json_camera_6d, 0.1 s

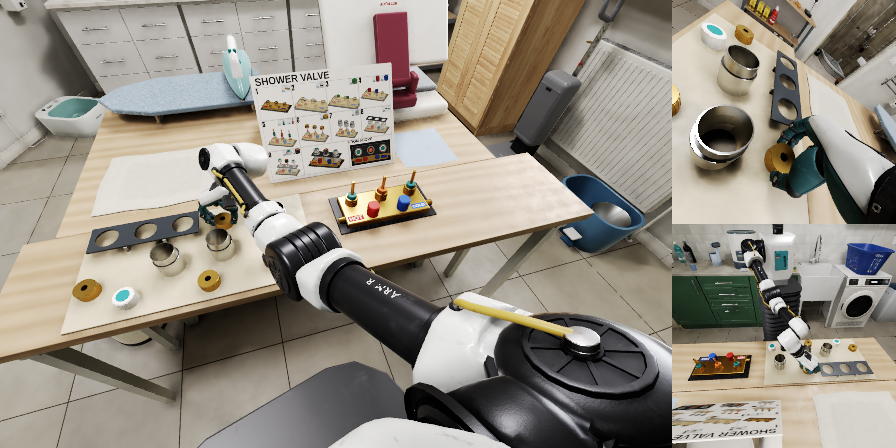R -303 -12 777, -2 63 78, -100 -7 2, 37, tips 14 21 124, 25 73 125, 6 74 125, -9 41 59, -21 40 54. Base. Camera 630, 2 -63 -78
{"arm": {"position": [-0.303, -0.012, 0.777], "rotation": [-0.067, 0.776, -0.628, -0.997, -0.067, 0.023], "gripper": 0.037, "thumb": [0.014, 0.021, 0.124], "index": [0.025, 0.073, 0.125], "middle": [0.006, 0.074, 0.125], "ring": [-0.009, 0.041, 0.059], "little": [-0.021, 0.040, 0.054]}, "base": [0.000, 0.000, 0.000]}

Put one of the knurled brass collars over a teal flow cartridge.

{"arm": {"position": [-0.303, -0.018, 0.769], "rotation": [-0.067, 0.775, -0.628, -0.998, -0.062, 0.030], "gripper": 0.022, "thumb": [0.018, 0.054, 0.113], "index": [0.022, 0.054, 0.120], "middle": [0.006, 0.056, 0.119], "ring": [-0.010, 0.041, 0.058], "little": [-0.021, 0.040, 0.053]}, "base": [0.000, 0.000, 0.000]}
